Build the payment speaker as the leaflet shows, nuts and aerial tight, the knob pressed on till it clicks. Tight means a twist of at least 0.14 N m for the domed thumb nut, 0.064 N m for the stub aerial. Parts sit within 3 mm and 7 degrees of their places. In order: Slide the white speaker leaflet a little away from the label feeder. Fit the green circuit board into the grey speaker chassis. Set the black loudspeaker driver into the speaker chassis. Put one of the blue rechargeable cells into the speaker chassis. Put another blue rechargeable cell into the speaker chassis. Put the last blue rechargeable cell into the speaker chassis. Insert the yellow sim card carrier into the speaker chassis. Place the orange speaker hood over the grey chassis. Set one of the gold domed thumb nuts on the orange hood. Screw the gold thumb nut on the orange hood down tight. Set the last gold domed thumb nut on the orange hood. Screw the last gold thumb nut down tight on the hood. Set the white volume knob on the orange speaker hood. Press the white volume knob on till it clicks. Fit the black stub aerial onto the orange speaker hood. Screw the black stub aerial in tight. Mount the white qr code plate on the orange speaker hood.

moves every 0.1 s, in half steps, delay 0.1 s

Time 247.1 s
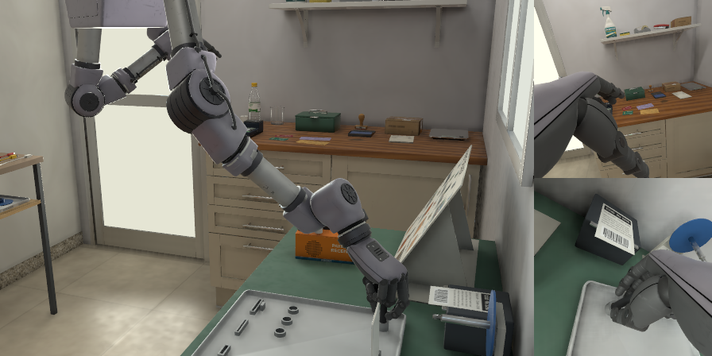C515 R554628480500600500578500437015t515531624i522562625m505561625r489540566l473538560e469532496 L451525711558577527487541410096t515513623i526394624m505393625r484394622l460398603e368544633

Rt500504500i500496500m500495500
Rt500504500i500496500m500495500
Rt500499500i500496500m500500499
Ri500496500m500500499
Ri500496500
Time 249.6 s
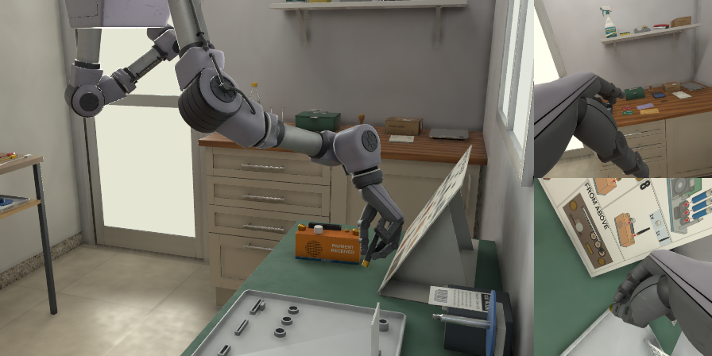C515 R552608513462588471591541505003t515537624i521552624m505557625r488543556l472540551e475532499 L451525711558577527487541410096t515513623i526394624m505393625r484394622l460398603e368544633

R496484579508432527500
R493486579511430525500t501513496i500496499m500491496l500501500
R495486575513430521500t501514495i500495499m500490495
R493490570516430518500t501515495
R492492569516432515500
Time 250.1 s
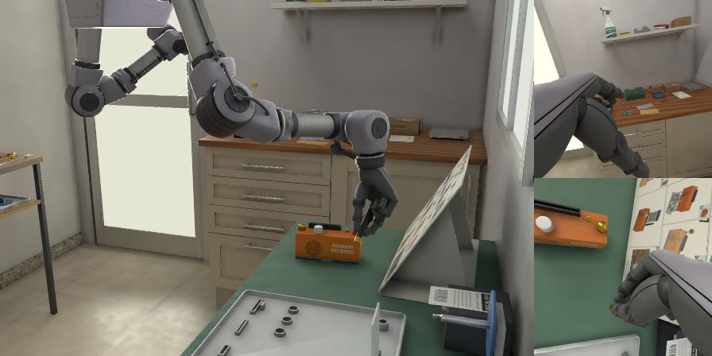C515 R550604534468583455558555560003t515536624i521552625m505557625r488543556l472540551e480536511 L451525711558577527487541410096t515513623i526394624m505393625r484394622l460398603e368544633

R492492566518432511500i500495498
R491492565519432510500
R491492559522432507500
R493494561525430504500
R491496556525432501500
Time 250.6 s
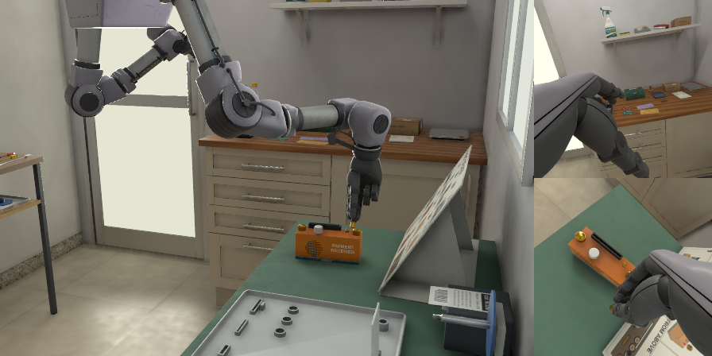C515 R548602552490589456502544590003t515536624i521552625m505557625r488543556l472541551e483538521 L451525711558577527487541410096t515513623i526394624m505393625r484394622l460398603e368544633

R491496556527434500500
R492496553526434499500
R495500551526438499500
R495516537518454500500
R498528518510474499500
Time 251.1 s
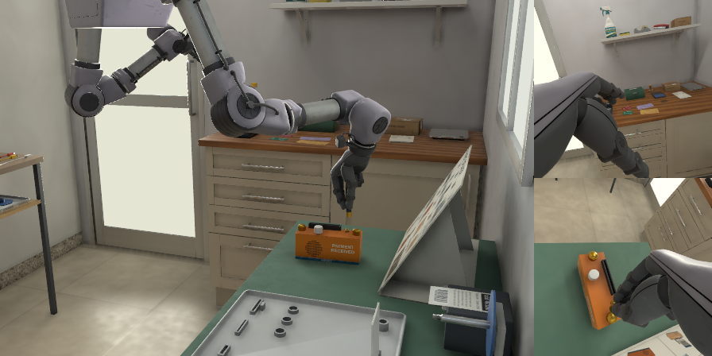C515 R547602567511597480448523582003t515536624i521552625m505557625r488543556l472541551e485539529 L451525711558577527487541410096t515513623i526394624m505393625r484394622l460398603e368544633

R497522508t501513496i500497499
R500508503t501510497i500498499m500491496
R503500500500500500500
hold
hold
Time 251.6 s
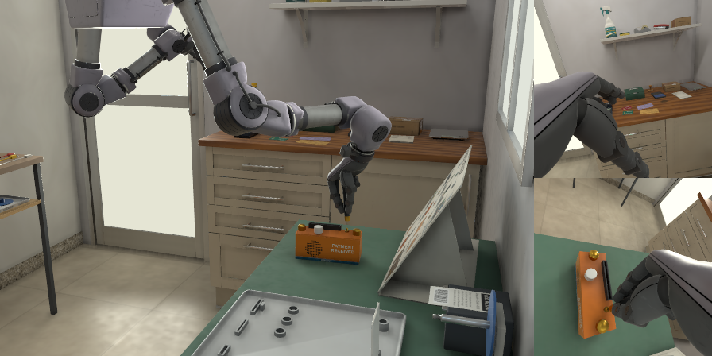C515 R547605569513598483441521578004t516536624i521552625m505557625r488543556l472541551e485539531 L451525711558577527487541410096t515513623i526394624m505393625r484394622l460398603e368544633

R499502499
R499506499
R500510500500500503500
R501510501
R501510501499500501500
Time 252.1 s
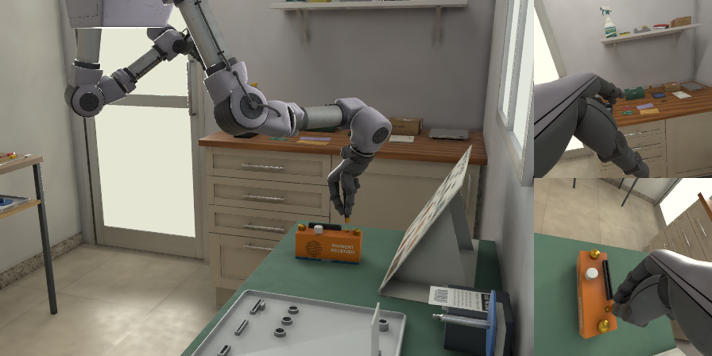C515 R547607569511598483441520578004t516536624i521552625m505557625r488543556l472541551e486539532 L451525711558577527487541410096t515513623i526394624m505393625r484394622l460398603e368544633

R500512500499500501500
R500510500500500503500
R500510500
R500510500
R501506499501502501500
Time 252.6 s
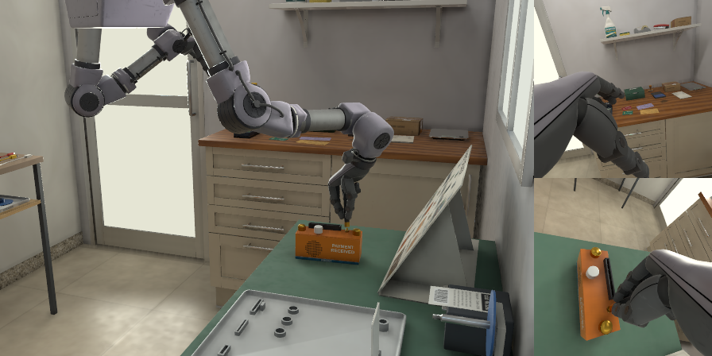C515 R547610569510598483441520578004t516536624i521552625m505557625r488543556l472541551e487539534 L451525711558577527487541410096t515513623i526394624m505393625r484394622l460398603e368544633

R504502496504502504500
R506500492512500508500
R506498492519500512500
R506498492521500514500t499511496i500499499m500492495
R506500495518500514500
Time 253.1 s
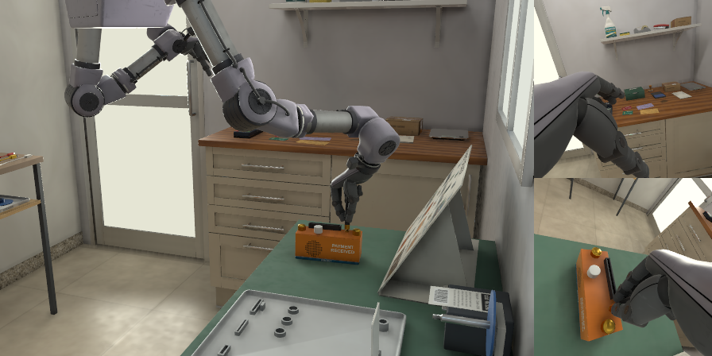C515 R548610568502600493440507580003t516536624i521552625m505556625r488543556l472541551e492536531 L451525711558577527487541410096t515513623i526394624m505393625r484394622l460398603e368544633

R503504494
R501504499
hold
hold
hold
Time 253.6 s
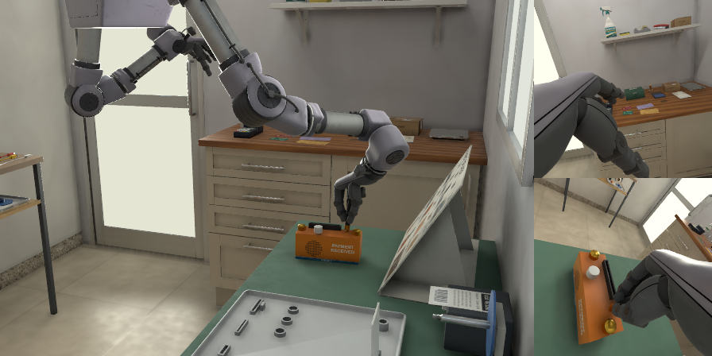C515 R548611567498600499440500580004t516536624i521553624m505557624r488543556l472541551e495535531 L451525711558577527487541410096t515513623i526394624m505393625r484394622l460398603e368544633

hold
hold
R497504500503530497500
R497506500503562494500t499512496i500497500m500490495
R494506497500580497500t499513496
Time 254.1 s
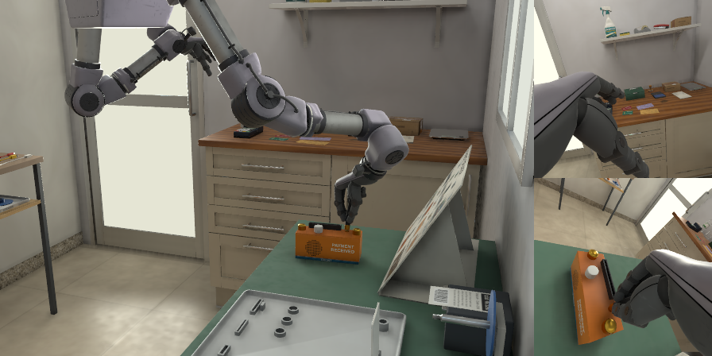C515 R548611568499600500453500588003t516536624i521553624m505556624r488543556l472541551e489536524 L452525711558577527487541410096t515513623i526394624m505393625r484394622l460398603e368544633

R499504501500588497500t500515495i500496499m500489495
R499504501500592497500t500517494i500495498m500488494
R499504501500596500500t500518493m500487494
R500506503500602500500
R501506501501606499500
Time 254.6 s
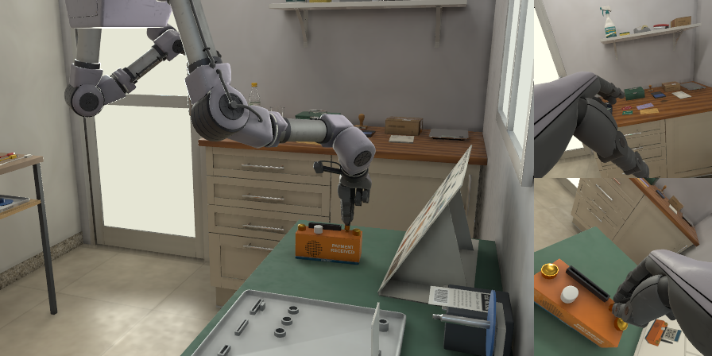C515 R548611568499600499535501594003t515537624i521552625m505556624r488543556l472541551e469540513 L451525711558577527487541410096t515513623i526394624m505393625r484394622l460398603e368544633

R501504501500606497500
R501504501499602499500
R501506501499604499500
R501506501499604499500
R500506500497606500500
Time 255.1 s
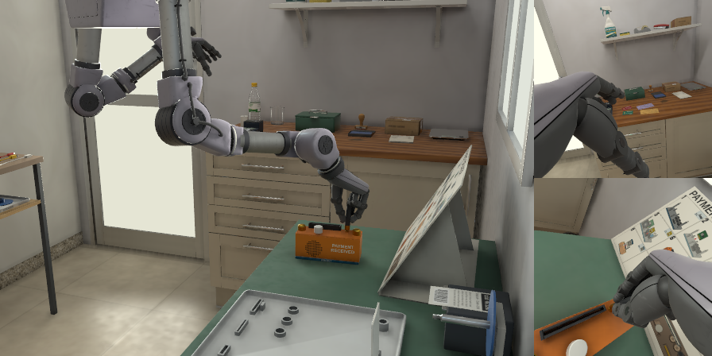C515 R548611569499600501597501524002t515537624i521551624m505556624r488543556l472541551e453546529 L451525711558577527487541410096t515513623i526394624m505393625r484394622l460398603e368544633

R503504497497610500500
R502504496497610500500
R500504497497612500500
R499504496497608500500
R499504496497602500500
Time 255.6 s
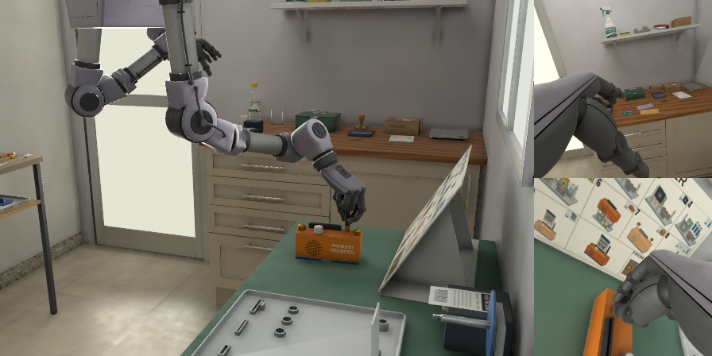C515 R549611569500600501571501430002t515537624i521551624m505556624r488543556l472541551e462545550 L452525711558577527487541410096t515513623i526394624m505393625r484394622l460398603e368544633

R497504497499596501500
R497502497499594501500
R497502497497588503500
R497504497500580503500
R496502498500556503500
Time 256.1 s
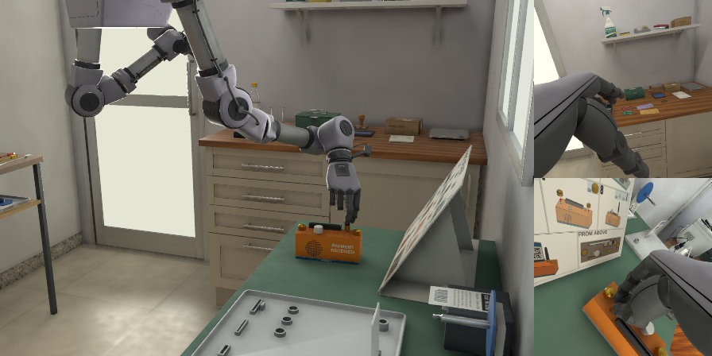C515 R550611568501600500493500400002t515537624i521552625m505556624r488543556l472541551e481538562 L452525711558577527487541410096t515513623i526394624m505393625r484394622l460398603e368544633

R497502500499524501500t500516494i500497499m500488494
Rt500515495i500498499m500489494
Rt500516494i500497499m500488494
Rt501518493i500496498m500487493
hold
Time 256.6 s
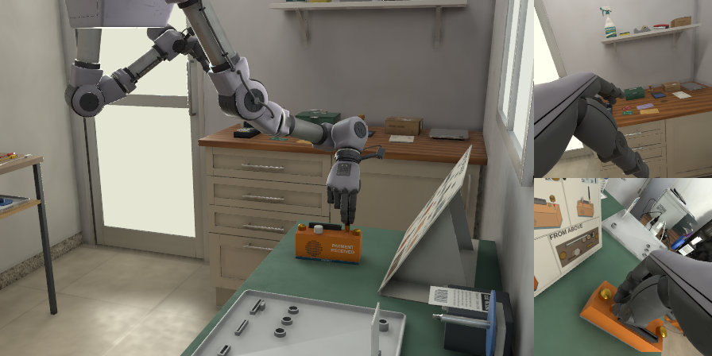C515 R549611568500600500476500403003t515537624i521552625m505556624r488543556l472541551e485537563 L452525711558577527487541410096t515513623i526394624m505393625r484394622l460398603e368544633

hold
Ri500496499
hold
R497502500
hold
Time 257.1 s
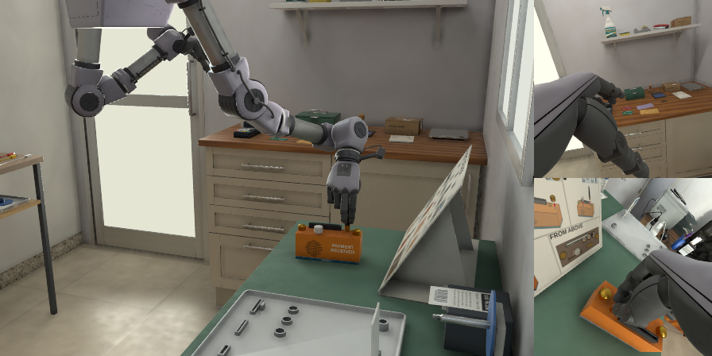C515 R549611568500600500476500403002t515537624i521552625m505556624r488543556l472541551e484537563 L452525711558577527487541410096t515513623i526394624m505393625r484394622l460398603e368544633

hold
hold
R497500500
R497498503t500514495i500497498m500490495
Rt500505499i500499500m500496499
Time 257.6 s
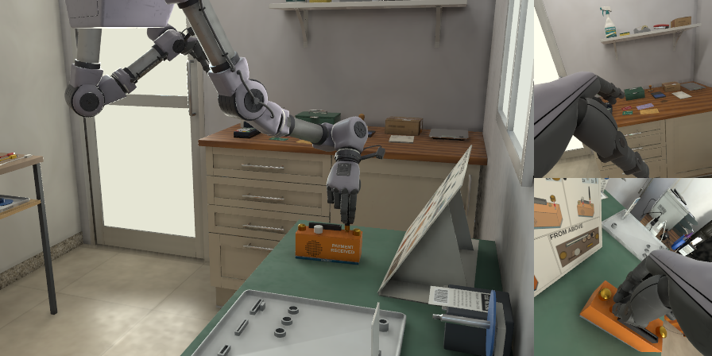C515 R549611568500600500476500403003t515537624i521552625m505556624r488543556l472541551e484537563 L452525711558577527487541410096t515513623i526394624m505393625r484394622l460398603e368544633

R499500501t500499500i500501500m500501500
hold
Ri500501500
Rt499500500i500501500m500501500
Rt499497500i500503500m500503500
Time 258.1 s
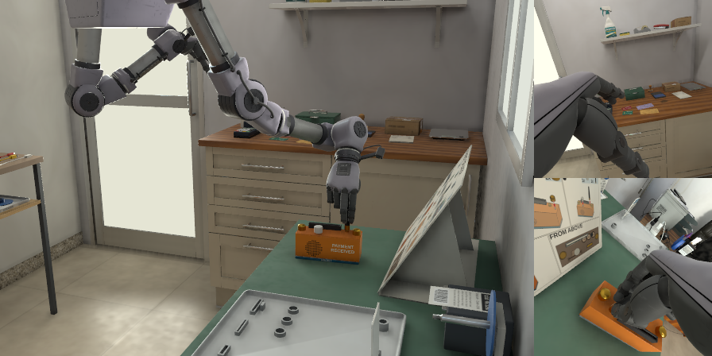C515 R549611568500600500476500403006t516535624i521553625m505558625r488543556l472541551e484537563 L452525711558577527487541410096t515513623i526394624m505393625r484394622l460398603e368544633

Rt499494500i501508500m500506500r500499503l500499502
Rt500494500i501511500r500499505l501498505
Rt500497500m500502500r500499505l501498506
R500498500500496500500t500501500i500503500r500499506l500498505
R499500501500470500500r500499505l500499503
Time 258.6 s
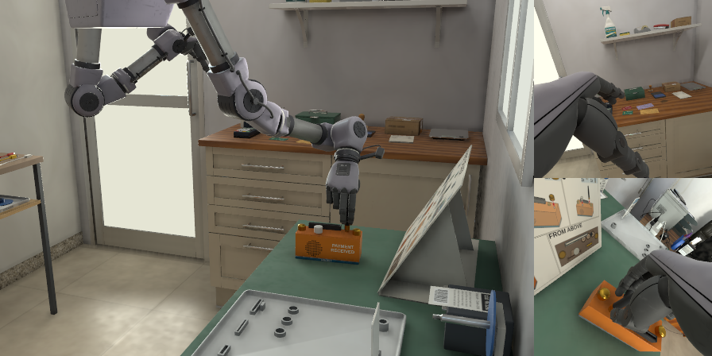C515 R549611568500600500476500403021t515529624i522565625m505564625r488541561l473538557e484537563 L451525711558577527487541410096t515513623i526394624m505393625r484394622l460398603e368544633

R500500503500440500500r500499504l500500502
R497502503500422500500
R499500501501414499500l500500501
R499500501501410499500
R499500501500406500500
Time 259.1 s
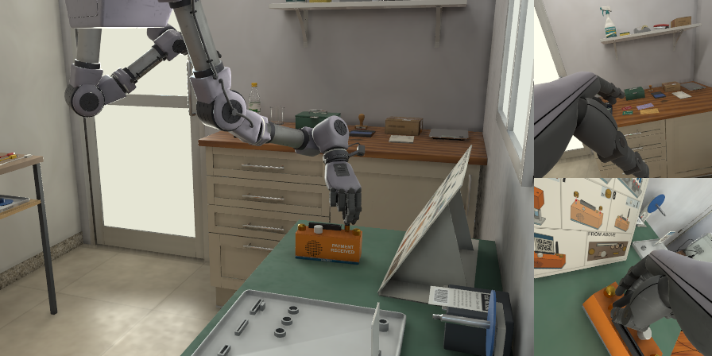C515 R549611568500600500538500407018t515530624i522564625m505563625r489540565l473538559e466544555 L451525711558577527487541410096t515513623i526394624m505393625r484394622l460398603e368544633

R499500501500400500500
R499500499501394499500
R499500499503390497500
R499500499501388499500
R499498499501388499500
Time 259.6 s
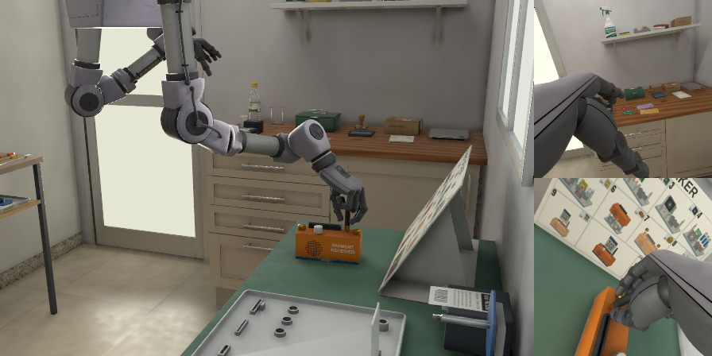C515 R548611569499600499598501479018t515530624i522564625m505563625r489540566l473538560e453546535 L451525711558577526487541410096t515513623i526394624m505393625r484394622l460398603e368544633

R501498499504392499500
R500498497503390500500
R501498499501394499500
R501498499503396500500
R501498499503396503500
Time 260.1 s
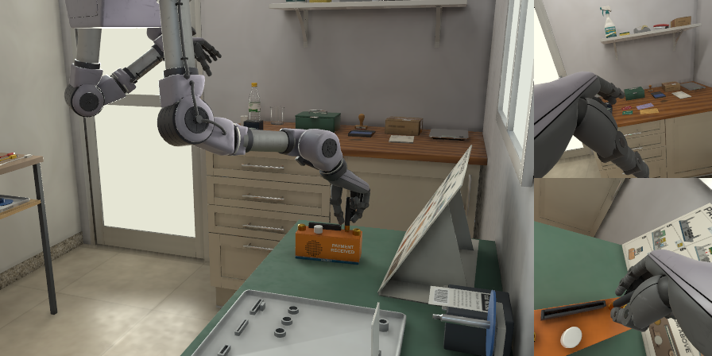C515 R547612568501600499569501572018t515530624i522564625m505563625r489540566l473538560e463542515 L451525711558577526487541410096t515513623i526394624m505393625r484394622l460398603e368544633

R503496497503396503500
R503496500503398503500
R503496500501404501500
R503496500501408501500
R501498499503418503500
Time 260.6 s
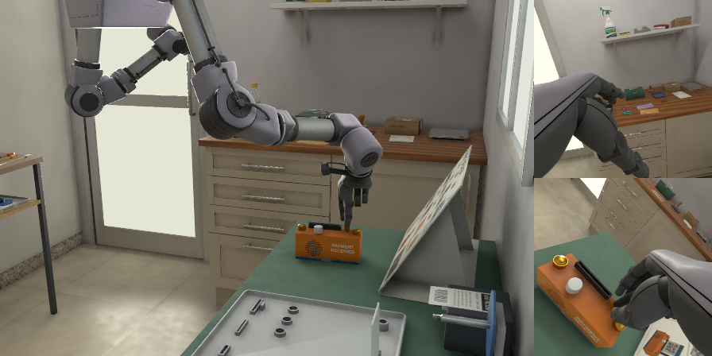C515 R548611568501600499484501599018t515530624i522564625m505563625r489540566l473538560e485537519 L452525711558577527487541410096t515513623i526394624m505393625r484394622l460398603e368544633

R500498500503424503500i500501500
R501496501500450503500t500504500i500497500m500497500
hold
Rt500504500i500496500m500496500
Rt500504500i500496500m500496500
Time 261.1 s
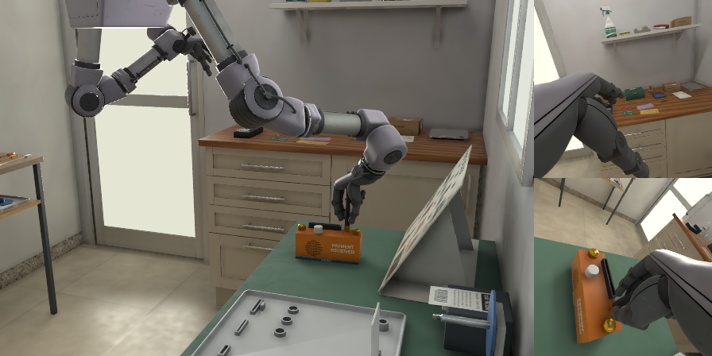C515 R548611568500600500441500581012t515534624i522561625m505561625r489540566l473538560e493535529 L451525711558577527487541410096t515513623i526394624m505393625r484394622l460398603e368544633

R500500500500500500500t500504500i500496500
R500500500t500499500i500496500m500496500
Ri500496500m500501500
Rt500501500i500499500m500501500
Rt501509498i500498499m500497499l500500499
Rt501515496i500495498m500493498r500500497l500500497
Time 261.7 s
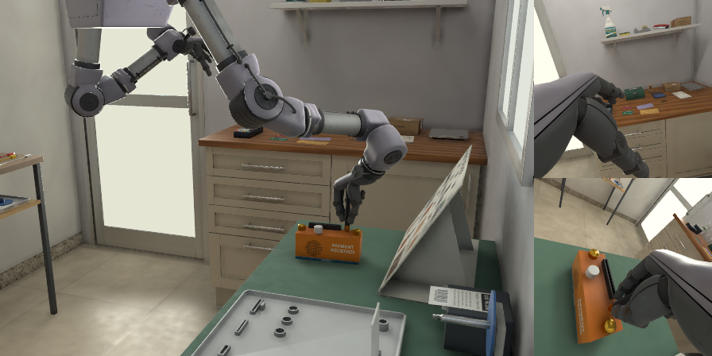C515 R548611568500600500441500581007t515535625i521557625m505558625r489540566l473538559e493535529 L451525711558577527487541410096t515513623i526394624m505393625r484394622l460398603e368544633

Rt501513496m500494498
Rt501513495i500494497m500494497r500500497l500500497
R500502500r500500497l500500498
R499506501500502500500l500500498
R499504501500524500500i500495498m500494497r500500497l500500498
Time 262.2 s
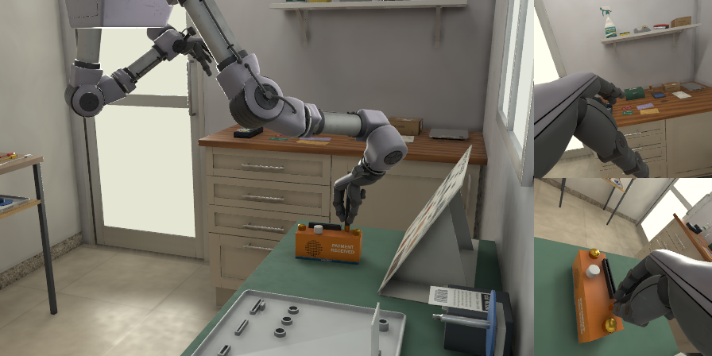C515 R548611567500600500442500581005t515537624i521556624m505557625r489540561l473538555e493535529 L451525711558577527487541410096t515513623i526394624m505393625r484394622l460398603e368544633

R497504500500554500500t502515495i500494498m500493497r500501497l500501498
R496504498500576500500t502516495i499493498m500492497l500501498
R499504501500586500500t502518493i499492497m500491496r500501498l500501498
R499504501500592500500r500501498l500501498
R499504501500594500500
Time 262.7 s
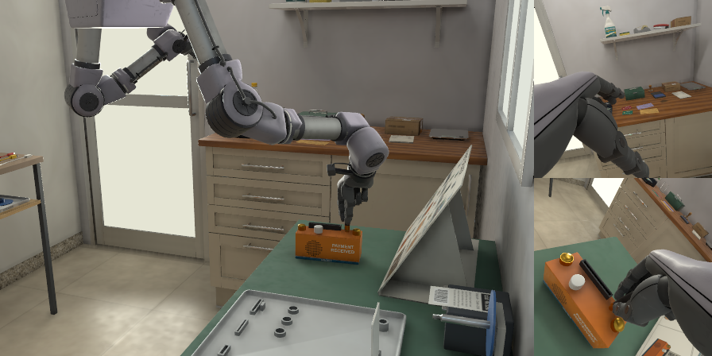C515 R548611568500600499505501600004t515538624i521556624m505557625r488542557l473539552e479538515 L451525711558577526487541410096t515513623i526394624m505393625r484394622l460398603e368544633

R499504501501602499500r500501499l500501499
R499504501500606497500
R500504503499606499500
R501504501500606500500
R501504501499608499500
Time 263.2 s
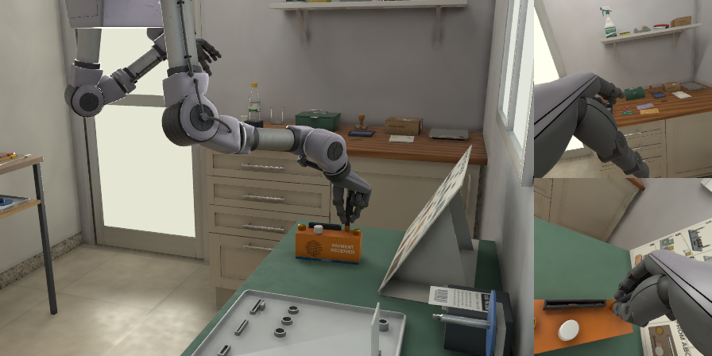C515 R548611568499600500585501552004t515538624i521556624m505557625r488543556l472540551e457544521 L451525711558577527487541410096t515513623i526394624m505393625r484394622l460398603e368544633

R500504500499606499500
R500504500499604499500
R501504499497608500500
R501504499497610500500
R501504499497610500500
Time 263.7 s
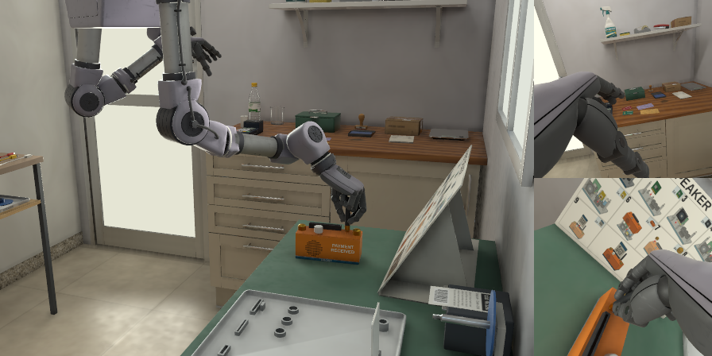C515 R548611569500600501590501457004t515538624i521556624m505557625r488543556l472540551e455546542 L451525711558577527487541410096t515513623i526394624m505393625r484394622l460398603e368544633

R500504497497608500500
R500504497497604500500
R500504497499598501500
R499502496499592501500
R499502496499588501500
